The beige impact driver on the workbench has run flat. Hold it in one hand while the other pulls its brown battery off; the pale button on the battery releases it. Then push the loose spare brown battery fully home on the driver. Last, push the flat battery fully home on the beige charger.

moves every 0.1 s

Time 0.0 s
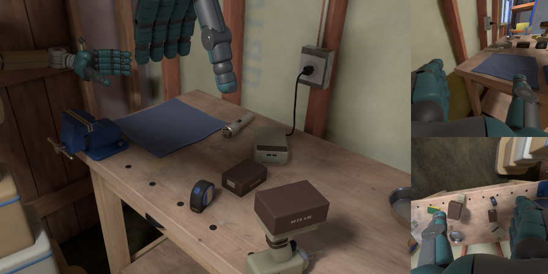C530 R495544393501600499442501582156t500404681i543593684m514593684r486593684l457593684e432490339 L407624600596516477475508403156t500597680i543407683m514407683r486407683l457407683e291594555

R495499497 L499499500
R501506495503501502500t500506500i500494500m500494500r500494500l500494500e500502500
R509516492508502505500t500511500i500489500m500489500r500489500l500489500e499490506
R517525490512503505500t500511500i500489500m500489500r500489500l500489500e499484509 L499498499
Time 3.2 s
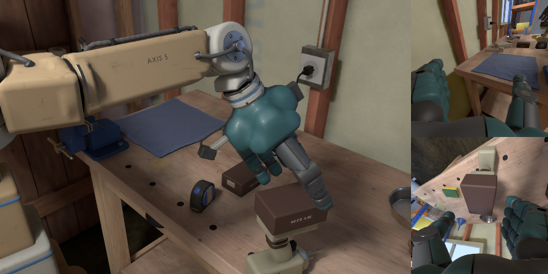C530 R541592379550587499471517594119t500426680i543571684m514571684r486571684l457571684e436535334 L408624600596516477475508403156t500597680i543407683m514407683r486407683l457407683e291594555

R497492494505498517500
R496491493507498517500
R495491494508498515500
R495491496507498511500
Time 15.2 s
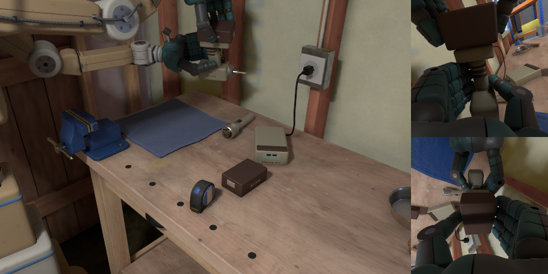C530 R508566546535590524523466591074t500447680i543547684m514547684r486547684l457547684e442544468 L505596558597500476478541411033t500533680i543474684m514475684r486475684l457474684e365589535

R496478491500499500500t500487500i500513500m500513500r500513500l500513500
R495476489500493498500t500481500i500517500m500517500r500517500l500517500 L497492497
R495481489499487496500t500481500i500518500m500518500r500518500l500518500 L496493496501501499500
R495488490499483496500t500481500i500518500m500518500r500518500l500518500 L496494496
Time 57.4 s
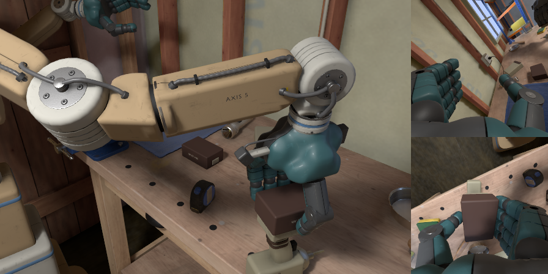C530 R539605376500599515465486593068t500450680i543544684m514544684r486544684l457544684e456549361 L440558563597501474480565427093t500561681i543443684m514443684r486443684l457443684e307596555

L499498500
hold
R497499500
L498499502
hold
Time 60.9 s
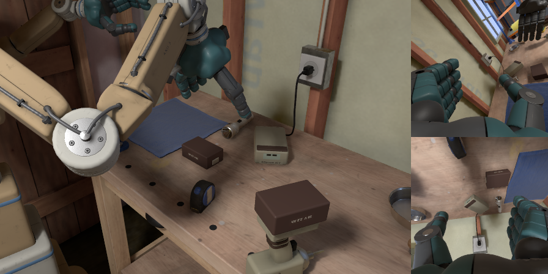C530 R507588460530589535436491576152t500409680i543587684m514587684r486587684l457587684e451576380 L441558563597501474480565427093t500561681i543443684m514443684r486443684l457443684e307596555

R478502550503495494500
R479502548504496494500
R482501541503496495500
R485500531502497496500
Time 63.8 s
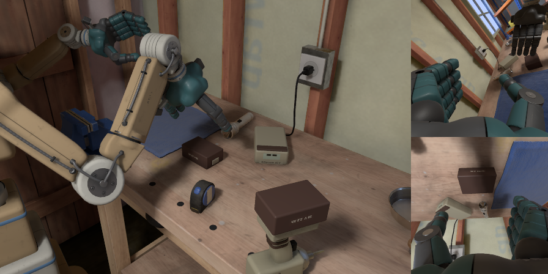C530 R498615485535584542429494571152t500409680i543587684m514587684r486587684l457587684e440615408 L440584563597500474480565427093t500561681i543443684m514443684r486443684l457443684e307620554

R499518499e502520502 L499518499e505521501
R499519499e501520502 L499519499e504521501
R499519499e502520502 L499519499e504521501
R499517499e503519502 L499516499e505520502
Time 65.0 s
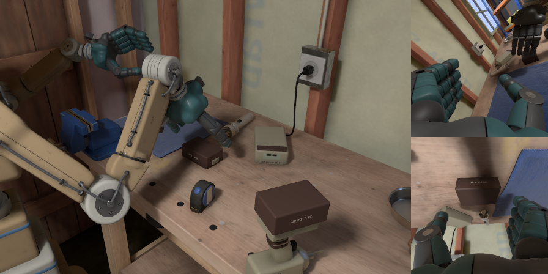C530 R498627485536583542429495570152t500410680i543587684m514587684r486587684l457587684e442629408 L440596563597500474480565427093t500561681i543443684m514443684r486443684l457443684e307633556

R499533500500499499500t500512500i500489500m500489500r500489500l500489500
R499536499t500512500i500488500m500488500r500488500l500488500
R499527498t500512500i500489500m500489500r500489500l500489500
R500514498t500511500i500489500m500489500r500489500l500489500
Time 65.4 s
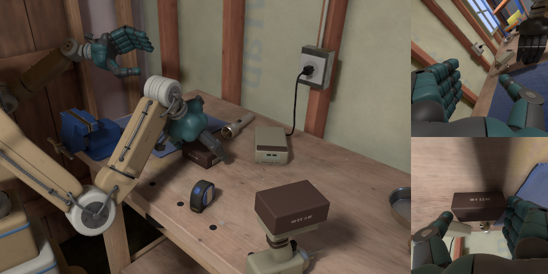C530 R498642485536583542429495570124t500423681i543573684m514573684r486573684l457573684e433636407 L440596563597500474480565427093t500561681i543443684m514443684r486443684l457443684e307633556

Rt500511500i500489500m500489500r500489500l500489500
Rt500511500i500489500m500489500r500489500l500489500
Rt500502500i500499500m500499500r500499500l500499500
Rt500509501i500499500m500499500r500499500l500499500
R499498499t500519501i500495501m500495501r500495501l500495501
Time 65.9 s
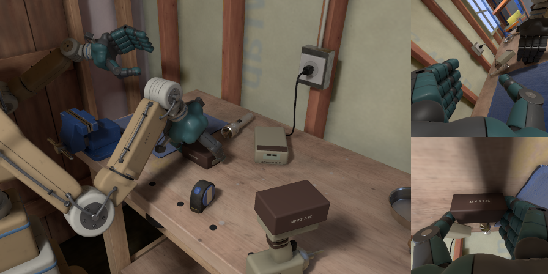C530 R498642485536583542429495570109t500430681i543565684m514565684r486565684l457565684e432637407 L440596563597500474480565427093t500561681i543443684m514443684r486443684l457443684e307633556

Rt500526500i500491501m500491501r500491501l500491501
Rm500490501r500490501
Rt500526499i500487500m500486500r500486500l500488500
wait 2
Rl500488500
hold
R499497499
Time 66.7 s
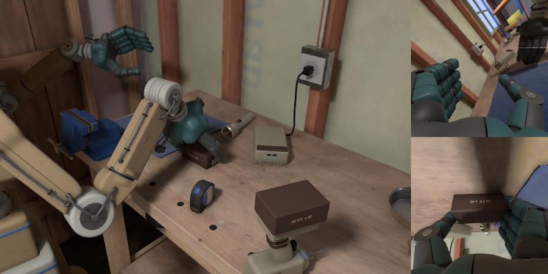C530 R498642485536583542429495570105t500433681i543564684m514564684r486564684l457564684e432637407 L440596563597500474480565427093t500561681i543443684m514443684r486443684l457443684e307633556

R499489499500500500500
R499479500
R500469500
R499466498
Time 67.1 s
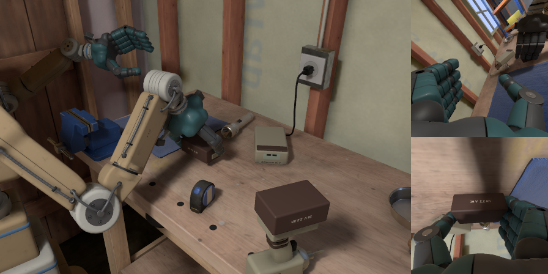C530 R498635485536583543429495570105t500433681i543564684m514564684r486564684l457564684e437634407 L440596563597500474480565427093t500561681i543443684m514443684r486443684l457443684e307633556

R499476498
hold
hold
hold
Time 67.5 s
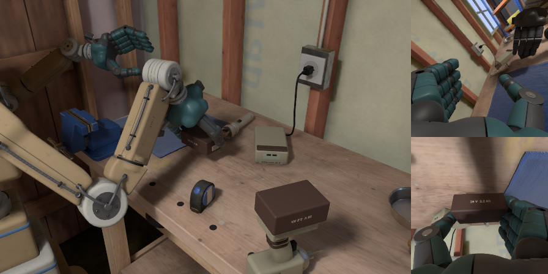C530 R498630485536583542429495570105t500433681i543564684m514564684r486564684l457564684e440631408 L440596563597500474480565427093t500561681i543443684m514443684r486443684l457443684e307633556

R499497499
hold
hold
R499496500
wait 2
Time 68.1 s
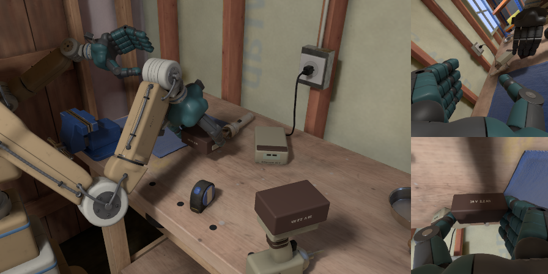C530 R498629486536583542429495570105t500433681i543564684m514564684r486564684l457564684e440631408 L440596563597500474480565427093t500561681i543443684m514443684r486443684l457443684e307633556

hold
R504486500500503500500
R512475502500506500500
R524477505500512500500
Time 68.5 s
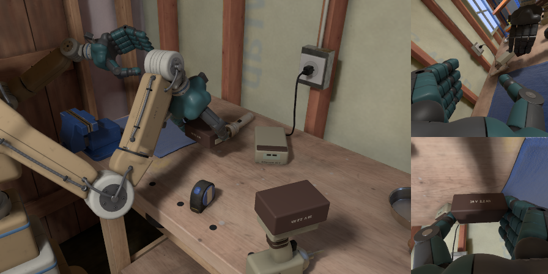C530 R502623486538583540434495575105t500433681i543564684m514564684r486564684l457564684e444627410 L440596563597500474480565427093t500561681i543443684m514443684r486443684l457443684e307633556

R534487508500517500500
R538492509500519500500
R538494509500519499500
R538494509501519499500
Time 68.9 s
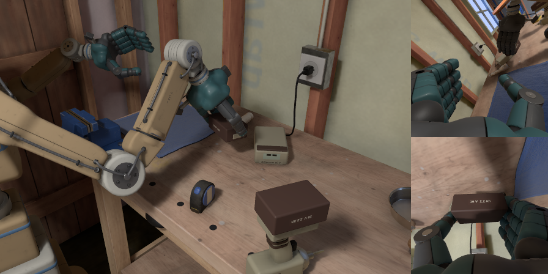C530 R519621490548583528457495590105t500433681i543564684m514564684r486564684l457564684e448621422 L440596563597501474480565427093t500561681i543443684m514443684r486443684l457443684e307633556

R538495509501519499500
R539495509500519499500
R539496509500519499500
R539496510501519499500
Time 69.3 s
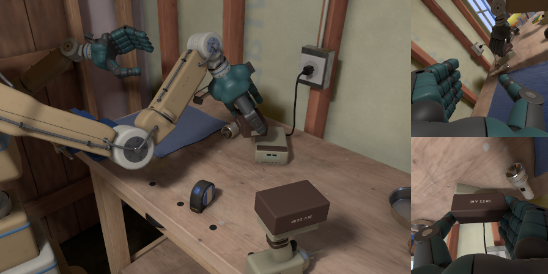C530 R537620494554583513485495599105t500433681i543564684m514564684r486564684l457564684e452610434 L440596563597501474480565427093t500561681i543443684m514443684r486443684l457443684e307633556

R538497509501519498500
R534499508500517498500
R528501506500514499500
R516505503501508499500
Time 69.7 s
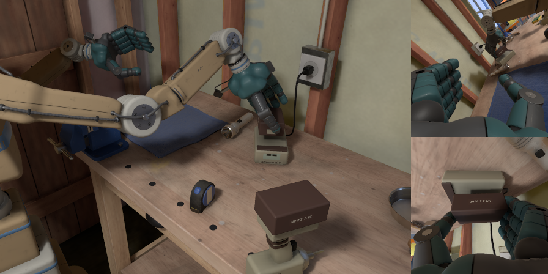C530 R552622498555583499509495599105t500433681i543564684m514564684r486564684l457564684e456595445 L440596564597501474480565427093t500561681i543443684m514443684r486443684l457443684e306633556

R504507500
R498506498
R499500498
hold
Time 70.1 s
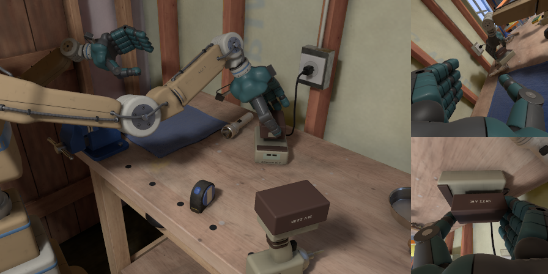C530 R553624498556583500509494599105t500433681i543564684m514564684r486564684l457564684e456595445 L440596563597500474480565427093t500561681i543443684m514443684r486443684l457443684e306633556

hold
R498500497500500499500
R497503495500501499500
R497506496
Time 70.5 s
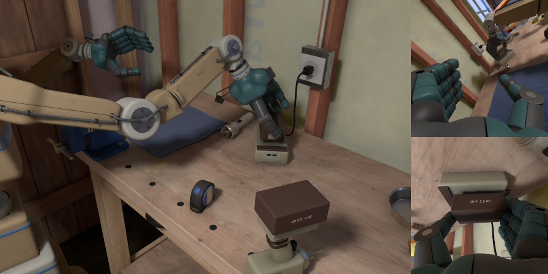C530 R552626497557582499510494599105t500433681i543564684m514564684r486564684l457564684e455597445 L440596563597500474480565427093t500561681i543443684m514443684r486443684l457443684e306633556

R498505498
R498504498
R498503498
R498505499
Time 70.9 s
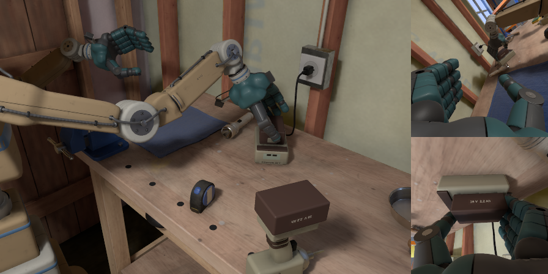C530 R552629497557582499510494599105t500433681i543564684m514564684r486564684l457564684e455599444 L440596563597500474480565427093t500561681i543443684m514443684r486443684l457443684e306633556

R499507499
R499512499
R499516498
R499519498500500501500
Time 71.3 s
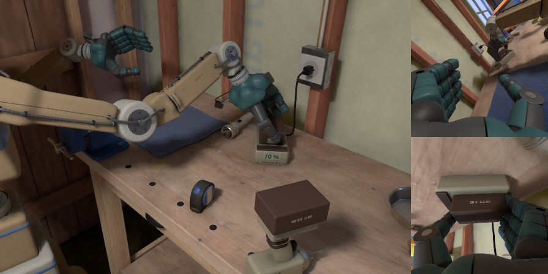C530 R552629497558581499510494599105t500433680i543564684m514564684r486564684l457564684e454599445 L440595563597500474480565427093t500561681i543443684m514443684r486443684l457443684e307633556

R499521498i500489500m500489500r500489500
hold
R499519497
R499512497t500526500i500490500m500490500r500490500l500490500
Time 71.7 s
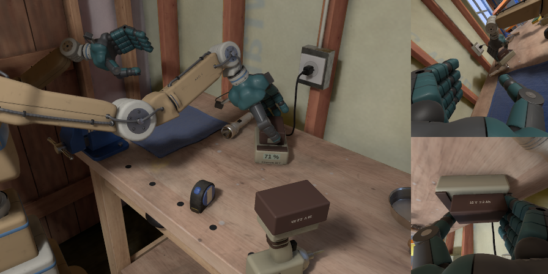C530 R552630497558581499510494599105t500432680i543564684m514564684r486564684l457563684e454598445 L440596564597500474480565427093t500561681i543443684m514443684r486443684l457443684e308634556

R498503497
R498495497t500524500
R498488497l500491500
R498487497i500491500
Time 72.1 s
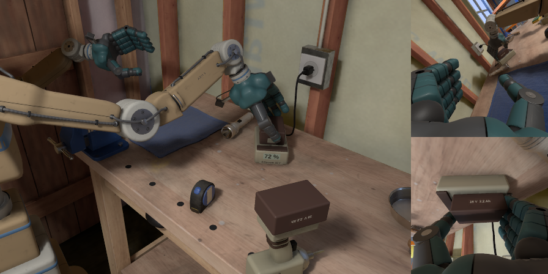C530 R553629497557582499510494599105t500432680i543564684m514564684r486564684l457564684e455598445 L441596564597501474480565427093t500561681i543443684m514443684r486443684l457443684e307634556

Rm500491500r500491500
L497497498
R497493499
hold
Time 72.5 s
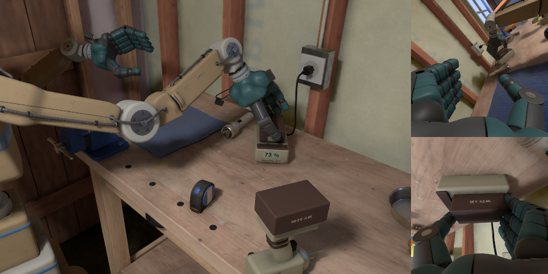C530 R552627497557582499510494599105t500433680i543564684m514564684r486564684l457564684e455598444 L440596563597501474480565427093t500561681i543443684m514443684r486443684l457443684e306633557

hold
hold
R498498499
R498502499
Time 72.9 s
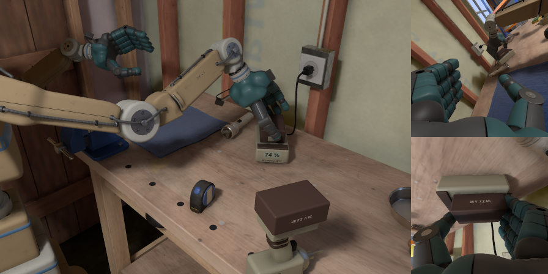C530 R552628497557582499510494599105t500433680i543564684m514564684r486564684l457564684e455598444 L440596563597500474480565427093t500561681i543443684m514443684r486443684l457443684e306633556

R498504498
R498502499
R498500499
hold
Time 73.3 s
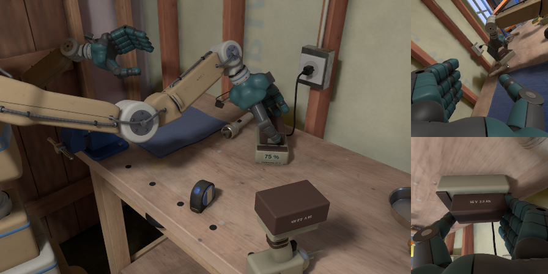C530 R552629497557582499510494599105t500433680i543564684m514564684r486564684l457564684e454599445 L440596563597500474480565427093t500561681i543443684m514443684r486443684l457443684e306633556

hold
R498500498t500511500i500495500m500495500r500495500l500495500
Rt500501500i500499500m500499500r500499500l500499500
Rt500499500i500501500m500501500r500501500l500501500
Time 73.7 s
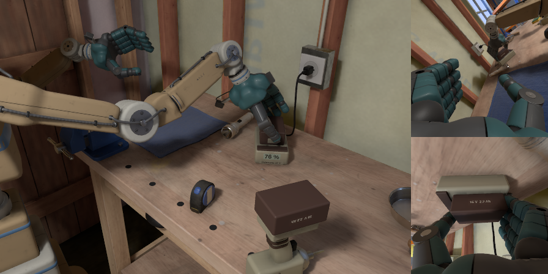C530 R552629497557582499510494599108t500431680i543565683m514565683r486565683l457565683e454599445 L440596564597500474480565427093t500561681i543443684m514443684r486443684l457443684e307633556

R498499498t500499500i500502500m500502500r500502500l500502500
Rt500498500i500502500m500502500r500502500l500502500
R498498498t500498500i500503500m500503500r500503500l500503500
R498491498t500491500i500508500m500509500r500509500l500508500
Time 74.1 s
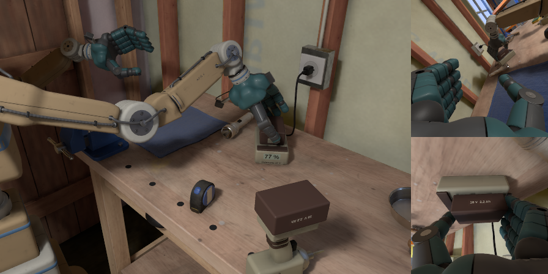C530 R552629497557582499510494599112t500429680i543568684m514568684r486568684l457568684e454599445 L440596564597500474480565427093t500561681i543443684m514443684r486443684l457443684e307633556

R498482498t500487500i500513500m500513500r500514500l500513500
R495469499t500484500i500512500m500512500l500512500
R489462499t500485501i500513500m500514500r500514500l500513500
R475465500t500489500m500509500r500509500
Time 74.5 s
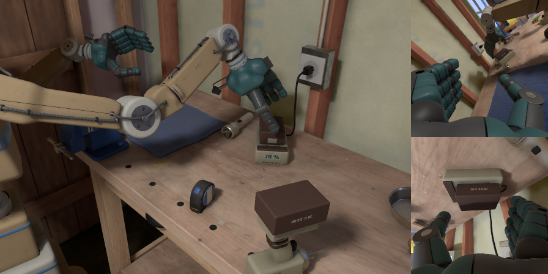C530 R549616497557582500510494599145t500413680i543584684m514584684r486584684l457584684e456596445 L440596564596500474480565427093t500561681i543443684m514443684r486443684l457443684e307633556

R463473501i500507500m500507500r500507500l500507500
R462481502
R470487501
R483493500
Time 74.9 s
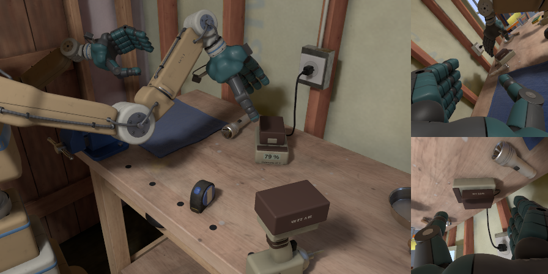C530 R534609499558582500510493599154t500409680i543589684m514589684r486589684l457589684e452601447 L440596564596500474480565427093t500561681i543443684m514443684r486443684l457443684e307633556

hold
hold
hold
L499498498
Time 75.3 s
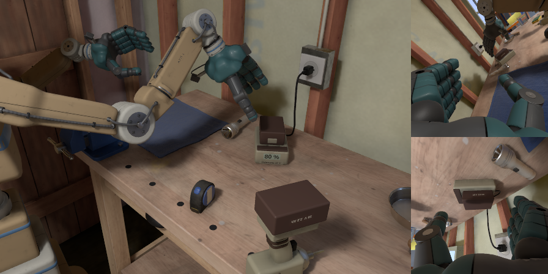C530 R534609499557582499510494599154t500408680i543589684m514589684r486589684l457589684e452601447 L440596564597500474480565427093t500561681i543443684m514443684r486443684l457443684e307633556

hold
R499499498
hold
hold
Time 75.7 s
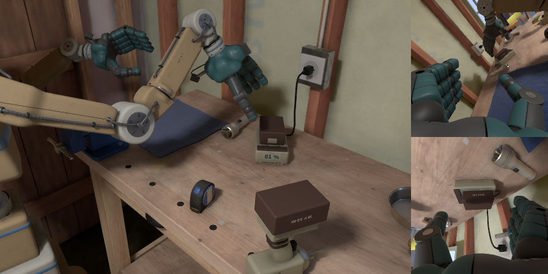C530 R534609499557582499510494599154t500408680i543589684m514589684r486589684l457589684e452601447 L440596564597500474480565427093t500561681i543443684m514443684r486443684l457443684e307633556

hold
hold
hold
hold
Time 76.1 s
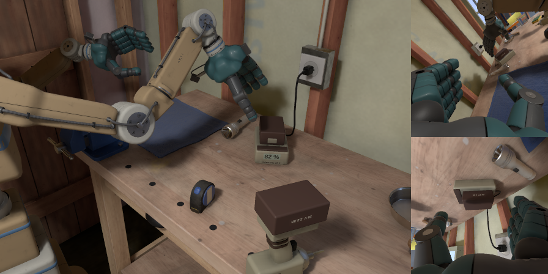C530 R534609499557582499510494599154t500408680i543589684m514589684r486589684l457589684e452601447 L440596564597500474480565427093t500561681i543443684m514443684r486443684l457443684e307633556

hold
hold
hold
hold
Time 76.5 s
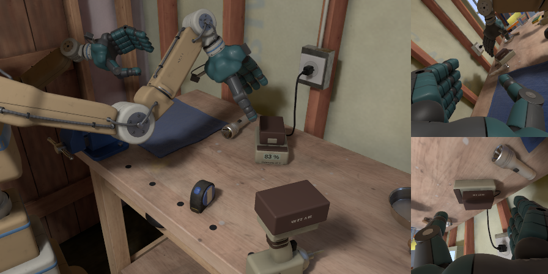C530 R534609499557582499510494599154t500408680i543589684m514589684r486589684l457589684e452601447 L440596564597500474480565427093t500561681i543443684m514443684r486443684l457443684e307633556

hold
hold
hold
hold
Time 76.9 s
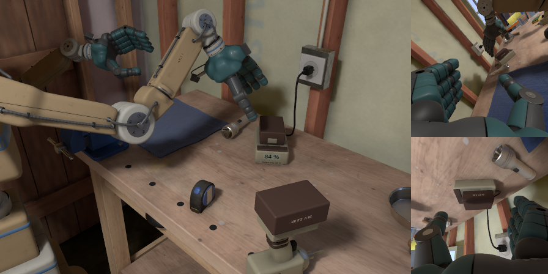C530 R534609499557582499510494599154t500408680i543589684m514589684r486589684l457589684e452601447 L440596564597500474480565427093t500561681i543443684m514443684r486443684l457443684e307633556

done
